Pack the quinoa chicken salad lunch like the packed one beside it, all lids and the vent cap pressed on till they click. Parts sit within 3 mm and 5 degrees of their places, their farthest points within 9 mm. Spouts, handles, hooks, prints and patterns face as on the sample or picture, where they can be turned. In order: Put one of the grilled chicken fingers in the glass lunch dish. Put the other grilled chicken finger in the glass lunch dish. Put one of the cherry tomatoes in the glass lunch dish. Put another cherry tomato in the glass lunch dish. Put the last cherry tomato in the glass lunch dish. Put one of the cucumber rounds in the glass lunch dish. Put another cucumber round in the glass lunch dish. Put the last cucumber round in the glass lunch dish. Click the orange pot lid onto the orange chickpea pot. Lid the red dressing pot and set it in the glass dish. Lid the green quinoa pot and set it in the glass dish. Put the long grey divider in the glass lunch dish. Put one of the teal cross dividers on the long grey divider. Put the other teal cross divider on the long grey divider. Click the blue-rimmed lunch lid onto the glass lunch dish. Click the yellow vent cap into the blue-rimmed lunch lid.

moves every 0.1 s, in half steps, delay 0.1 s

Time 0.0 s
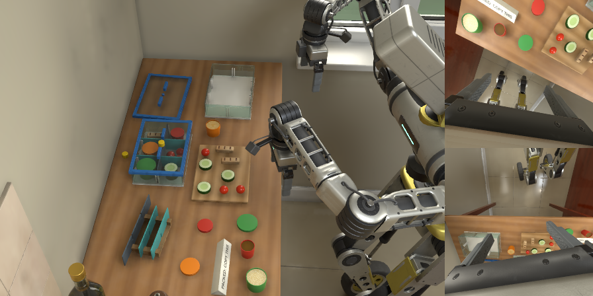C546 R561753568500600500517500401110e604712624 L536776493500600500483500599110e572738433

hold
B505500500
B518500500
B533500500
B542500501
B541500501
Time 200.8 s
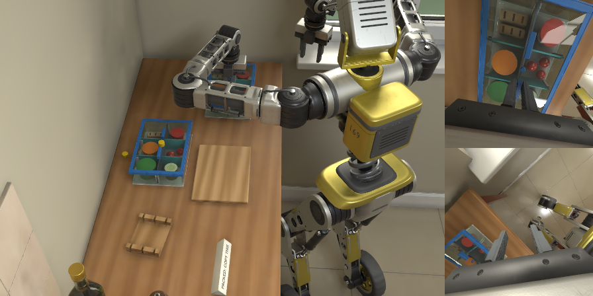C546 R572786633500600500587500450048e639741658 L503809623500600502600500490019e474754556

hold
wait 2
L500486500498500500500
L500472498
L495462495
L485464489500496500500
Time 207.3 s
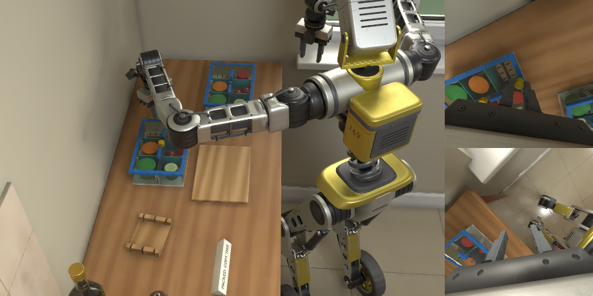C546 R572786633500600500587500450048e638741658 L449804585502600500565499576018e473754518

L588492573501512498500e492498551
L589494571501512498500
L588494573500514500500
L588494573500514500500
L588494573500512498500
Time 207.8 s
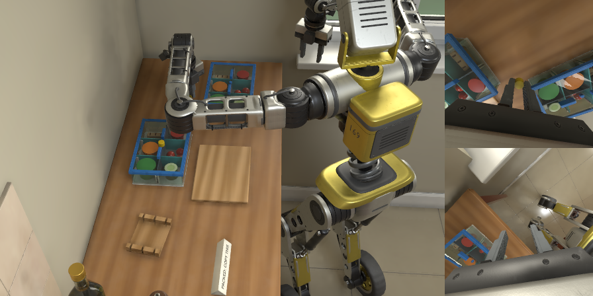C546 R572786633500600500587500450048e638741658 L472802605502600500573498568018e471754533

L587494572501512498500
L587494572501512498500e514496585
L582494569500512500500
L572494561500510500500
L552496545502508500500
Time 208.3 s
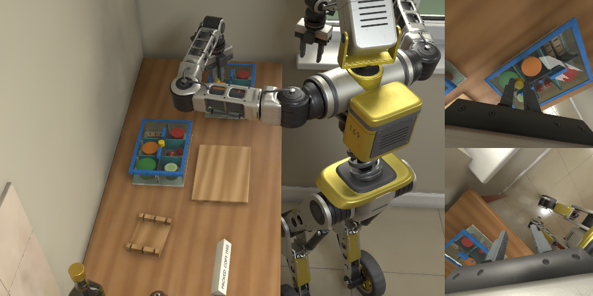C546 R572786633500600500587500450048e638741658 L495800624503600499580498559018e473755556

L533496527502506500500
L515498513
hold
hold
hold
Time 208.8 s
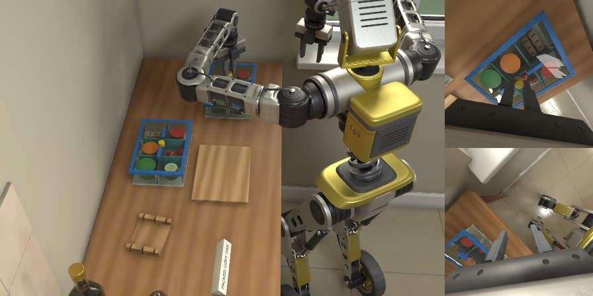C546 R572786633500600500587500450048e639741658 L503800631503600500583498556018e477755564

L504508499500498502500
L506516501501498506500
L504524501
L502530500
L500528498
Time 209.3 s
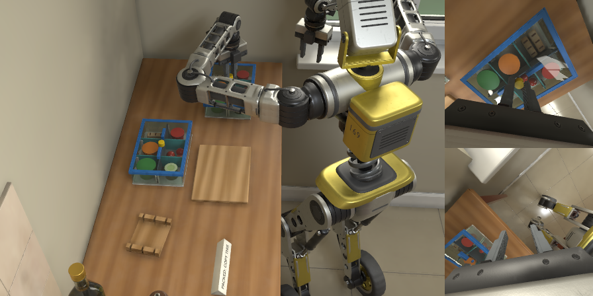C546 R572786633500600500587500450048e639741658 L504803631501600500583499556018e477756564

L500522500
L500518500
L500520500
L498524500
L498520500
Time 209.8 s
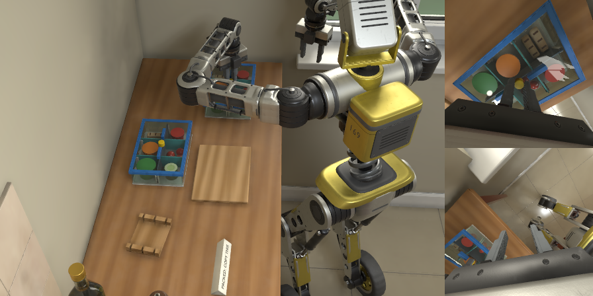C546 R572786633500600500587500450048e639741658 L504808631501600500583499556018e477758564

L498522500498500500500
hold
hold
L497508503
L497498503
L497496503
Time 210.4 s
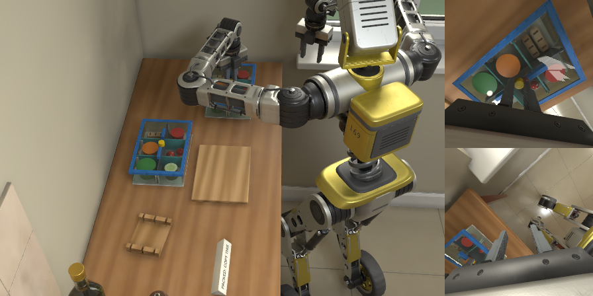C546 R572786632500600500587500450048e639741658 L504808631500600500583500556018e477758564

hold
hold
hold
L500500500500500500500
hold
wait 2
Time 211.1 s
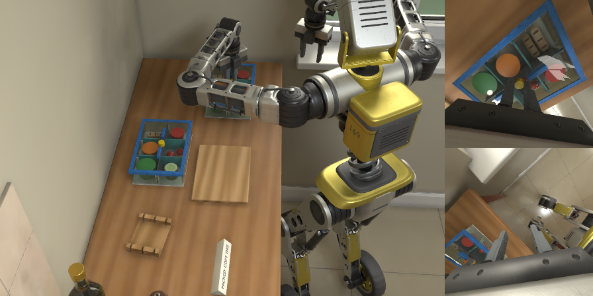C546 R572786633500600500587500450048e639741658 L504808631501600500583499556018e477758564

L500500500500500500510
L500500500500500500507
hold
hold
hold
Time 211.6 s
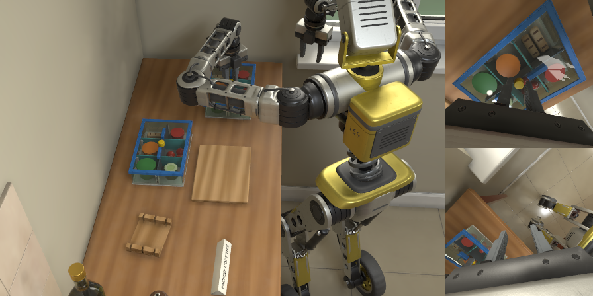C546 R572786633500600500587500450048e639741658 L504808631501600500583499556025e477758564

hold
L498488500
L498474500
L502454491
L509442477
L517434459
L524432445500500502540
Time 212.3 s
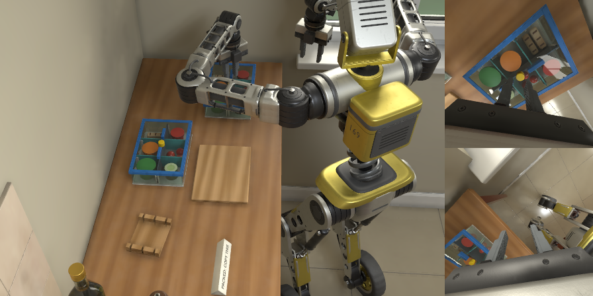C546 R572786633500600500587500450048e639741658 L505799628501600500583499556025e476755563

L523436443500500500540
L521446450500500500537
L514464466e496474483
L509478479e497478486
L506490490e499490494
